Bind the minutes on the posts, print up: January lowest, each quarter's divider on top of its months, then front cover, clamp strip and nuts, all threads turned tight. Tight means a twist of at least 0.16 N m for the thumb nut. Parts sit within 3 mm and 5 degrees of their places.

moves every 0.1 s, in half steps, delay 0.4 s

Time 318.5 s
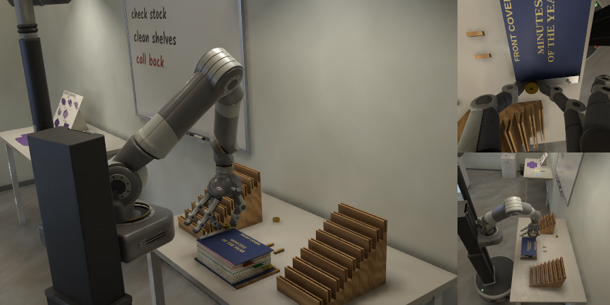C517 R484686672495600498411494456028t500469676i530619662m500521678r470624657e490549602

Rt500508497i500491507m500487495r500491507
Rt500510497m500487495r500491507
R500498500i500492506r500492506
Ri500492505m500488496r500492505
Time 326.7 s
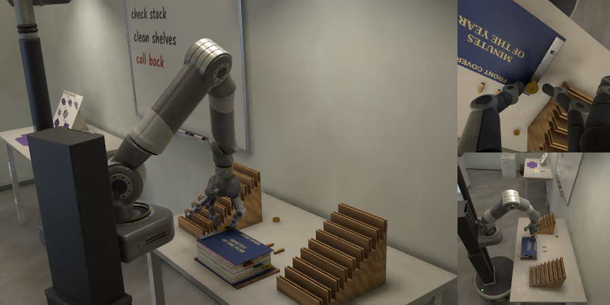C517 R484686673495600503408494538034t500470676i530624657m500527678r470625657e483543605

R500500500500446500500
R498500500500476500500e506506499
hold
hold
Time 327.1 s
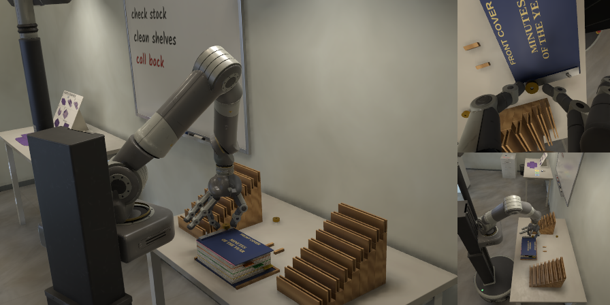C517 R485686672494600499406494467034t500470676i530624657m500527678r470625657e489548602

Rm500497500
Rm500496500
hold
Rm500496500
Rm500496500
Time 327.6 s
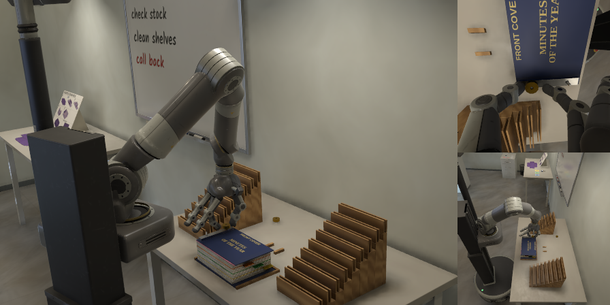C517 R484686672495600498413494451034t500470676i530624657m500527678r470625657e491549602

Rm500496500
Rt500502500m500499500r500499501
Rt500505499i500498502m500495498r500495504
Rt500508498i500493506m500491497r500493506
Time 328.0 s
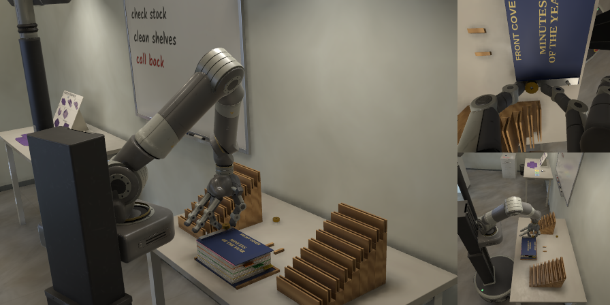C517 R484686672495600498413494451030t500470676i530624657m500523678r470625657e491549602

Rt500509497i500491508m500490496r500493506
Rt500510497i500491507m500490496r500492506
R500498500i500491506r500492506
Ri500493505m500490497r500492506
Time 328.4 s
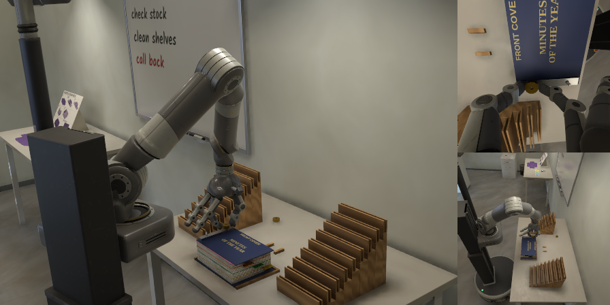C517 R484686672495600498413494451025t500471676i530624658m500519677r470622659e491549602

Rr500492505
R500498500500504500500i500501499r500492505
R498498500500530500500r500492505
R498498500500560500500r500492505
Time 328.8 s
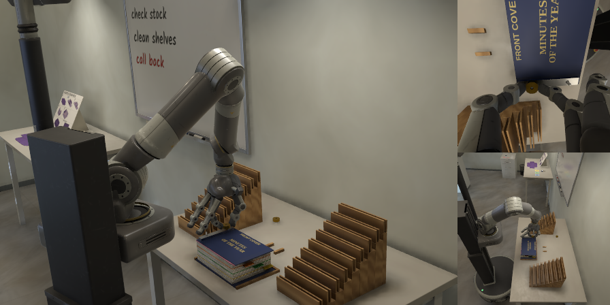C517 R484686672495600498413494451023t500472675i530609670m500519677r470613666e491549602

R498500500498584500500e454462531
R498498500500598500500e441452541
R498498500500604498500
R500498498500606500500
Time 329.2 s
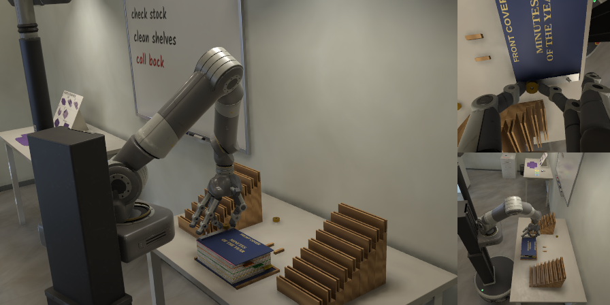C517 R484686672494600498409494460023t500472676i530604673m500519677r470605671e490549602

R500498498500606500500
R500498500500604500500
R502500500500604500500t500508498i500505497m500488495
R502500500500604500500
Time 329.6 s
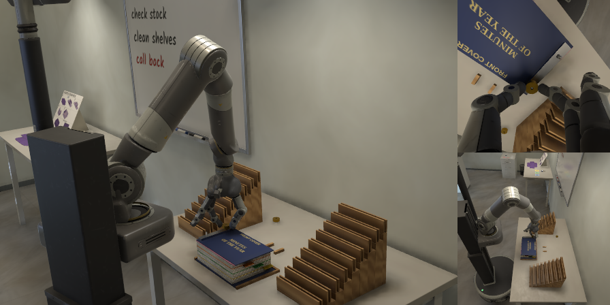C517 R484686673495600502408495540023t500472676i530603674m500519677r470599675e480541609

R502500500500604500500
R502500498500606500500
R502500498500604500500
R500500498500604500500
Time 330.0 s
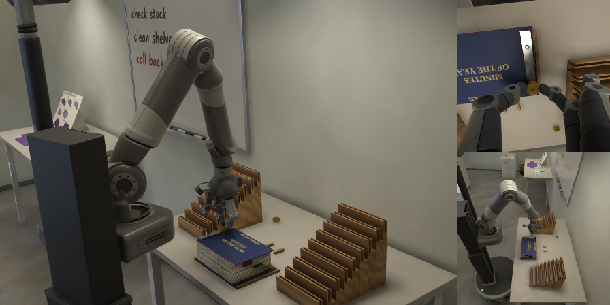C517 R484686673498600505457494590021t500474675i530603673m500519677r470599675e472536614

R500500496500606500500
R500500496500608500500e467496526
R500500496500608500500
R499500496500608500500
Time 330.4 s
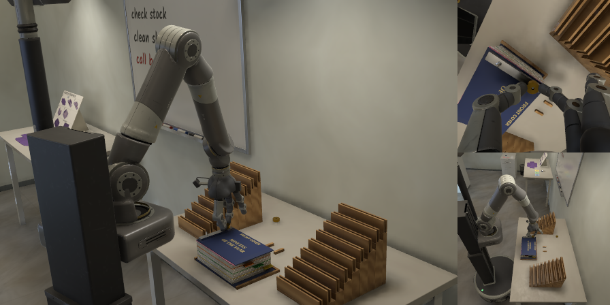C517 R485686673502600505544494589021t500475675i530607671m500519677r470599675e463533621

R498500498498602500500
R498500498498588500500
R499502496500562500500
R499508496500528500500
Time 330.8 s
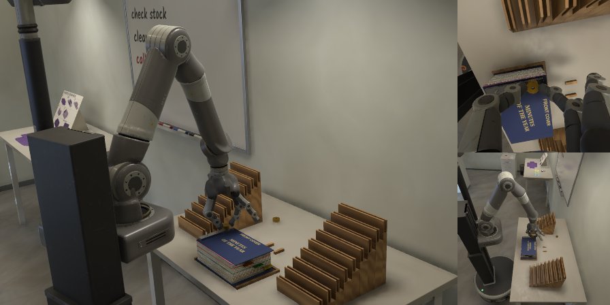C517 R485686673505600503593494537020t500475675i530608671m500519677r470599675e456532628

R498510498
hold
hold
hold
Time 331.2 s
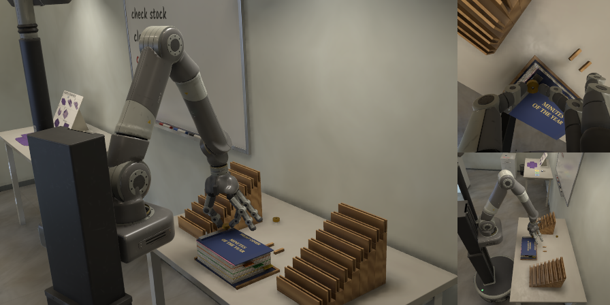C517 R485686673506600499595494470020t500475675i530608671m500519677r470599675e450532633

Rt500512496i500502499m500480492r500501499
Rt500519493m500470486
R498508498500502502500i500501499m500469486r500500499
R498508498500524502500r500498501
R497508496498550500500i500501499r500496502
R496508498498572500500t500519493r500496502
R496508498500586502500e493508521
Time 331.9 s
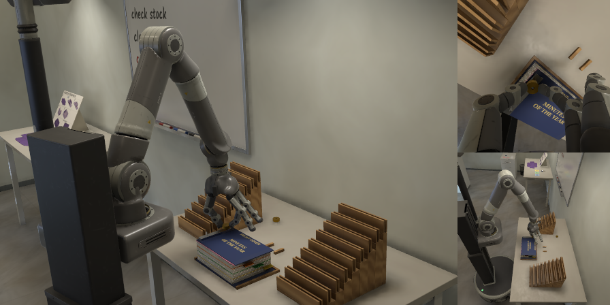C517 R485687673506600499595494469019t500476675i530608671m500518676r470600674e450532634

R497508496500580502500e496506518
R498508498500562500500
R498508500498536500500
hold
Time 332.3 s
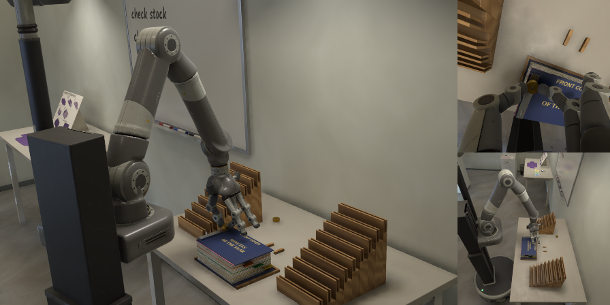C517 R485687672505600496573494431019t500476675i530604673m500518676r470596676e448533637

R498508498
hold
R498508498500502502500
hold
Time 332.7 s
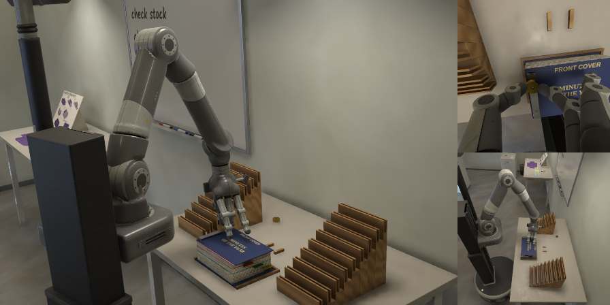C517 R485687672503600495542494409020t500475675i530603673m500518676r470595676e446533639

hold
R498508498500502500500
hold
hold
R498508498500516502500
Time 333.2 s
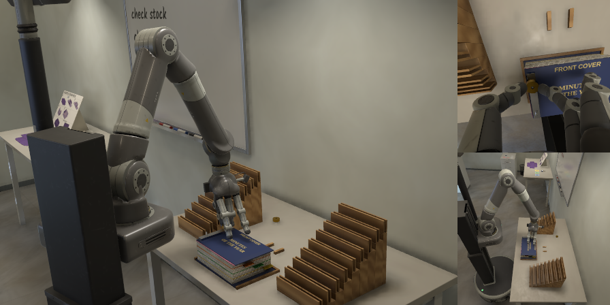C517 R485686672503600495542494409020t500475675i530603673m500518676r470595676e446534639

R498508498500530502500
R500508500500536500500
R504508500500532500500
R506508501500520500500
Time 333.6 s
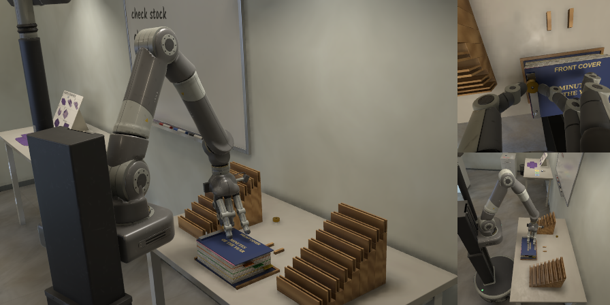C517 R485686672503600495542494409020t500475675i530603673m500518676r470595676e446533639

hold
R506506499
hold
hold
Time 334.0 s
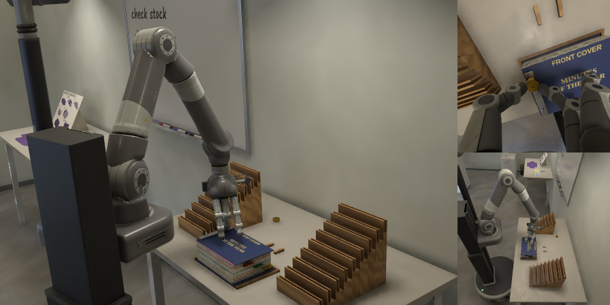C517 R484687672501600495519495402019t500475675i530603673m500517676r470595676e445534641

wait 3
Rt500510496i500502499m500485494
Rt500501500i500501500m500499500
Rt500499500m500501500
Rt500498500m500502500
Rt500497500i500499501m500503500
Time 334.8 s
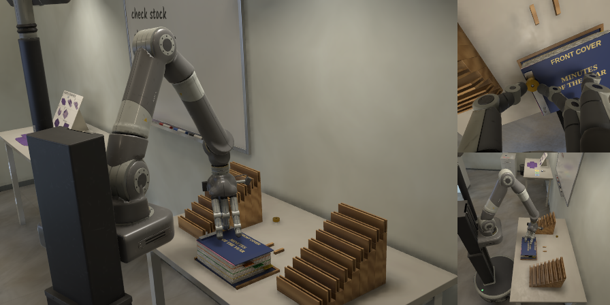C517 R484687672501600495516495401018t500475675i530603673m500517676r470595676e444534641

Ri500500501m500504500r500502499
Rt500498500i500502499m500505500r500504498
Ri500503498m500503500
hold
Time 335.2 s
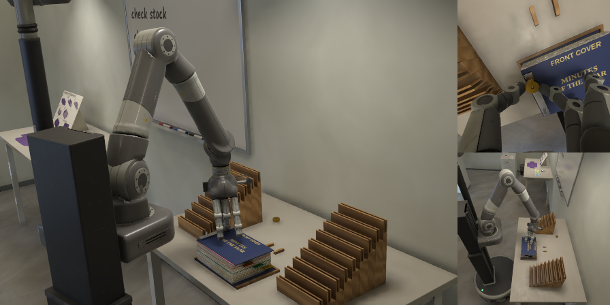C517 R485687672501600495516495401025t500472676i530604673m500520677r470595676e445534641

Ri500506496m500501501r500507496
R500500500500488500500t500501500i500507495m500502501r500515491
R500500500500466500500i500514490m500503501r500516490
R500500500500442500500i500510493r500515490
R500500500500426500500r500512491
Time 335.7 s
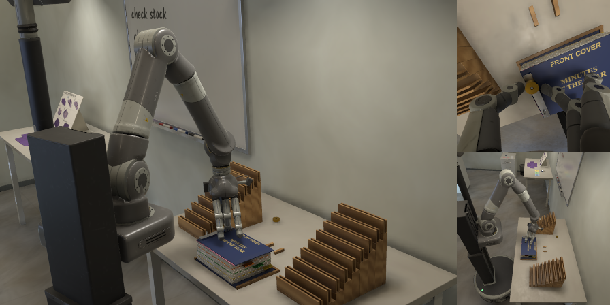C517 R485687672501600495516495401031t500469676i530604673m500524677r470599675e445534641

R500500500500420500500i500510492r500509493
R500500500500418500500i500508493m500501500r500506495
R500500500500424500500i500505495
R500500500500436500500i500505496
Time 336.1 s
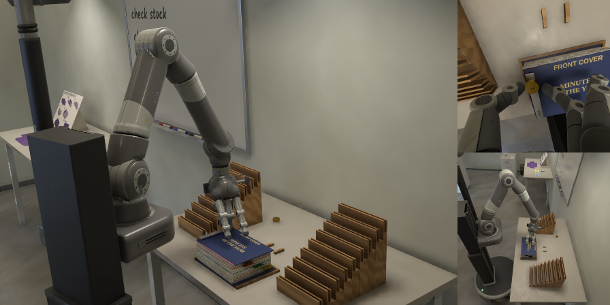C517 R485687672503600495540494409033t500470676i530614666m500526678r470615665e446534640

R502500502500456500500
R500500502500482500500
R500500500i500504496
hold
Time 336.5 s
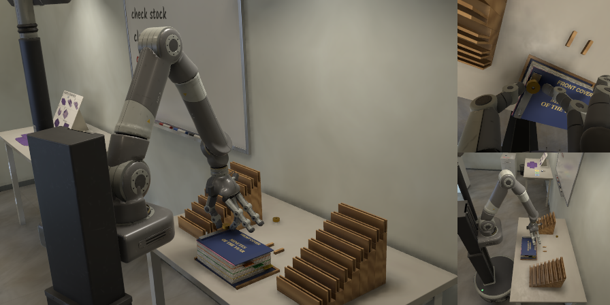C517 R485688672505600497586494449034t500470676i530621661m500527678r470624658e449533636

hold
Ri500504496
Ri500503497
hold
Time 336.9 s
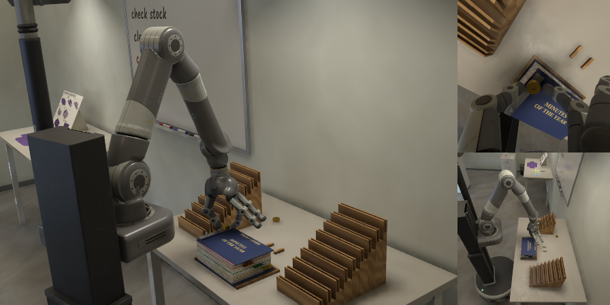C517 R485687672506600498594494467034t500470676i530622659m500527678r470624657e450533635

hold
Rt500504500m500496500
R500500502
Rt500504500m500496500
R502500502t500504500m500496500
Rt500504500m500496500
R502500502500504502500t500499500m500499500
R502500502500522502500t500507497i500502498m500489496r500498502
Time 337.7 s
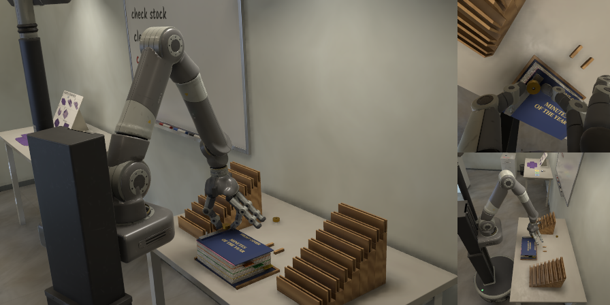C517 R485688672506600498594494466028t500473676i530621661m500524678r470624657e450533635

R502500500500542500500t500515494i500499501m500477490r500493506e495502507
R500500500498562498500t500522491i500495504m500469485
R498500498498572500500i500493505m500470486r500492506
R500500500500566500500t500519493i500492506m500474489r500492506
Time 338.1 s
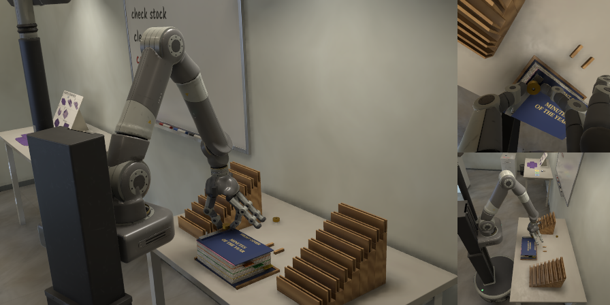C517 R485687673505600498593495463025t500474676i530621661m500523678r470624657e451533635

R500500500500552500500t500520492i500492506m500471487r500492506
R500500498500530500500t500518493i500492505m500474489r500492505
Rt500519493i500495503m500472488r500492505
R500500500t500520492i500498501m500471487r500492505
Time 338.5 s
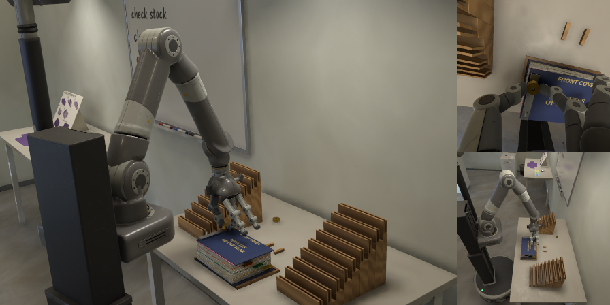C517 R485688673503600495565494425020t500477675i530614666m500520677r470616664e448534638

Ri500496502r500492505
hold
hold
Ri500496502
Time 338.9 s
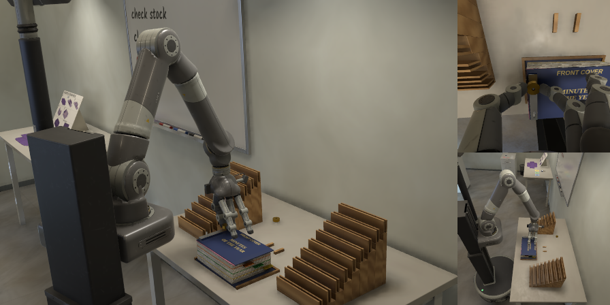C517 R485688673502600495551494414020t500477675i530606671m500520677r470606671e447534640

hold
Ri500496502
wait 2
R500500498500516500500i500497501
R500500498500532500500
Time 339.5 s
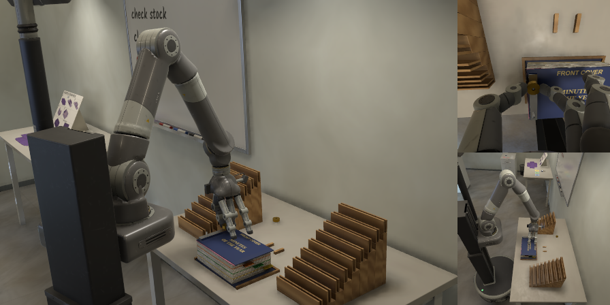C517 R485688673502600495551494414020t500477675i530600674m500520677r470600675e447534640

R500500500500536500500
R500500498500534500500i500498500
R502500500500522498500
hold
R506500501500502500500
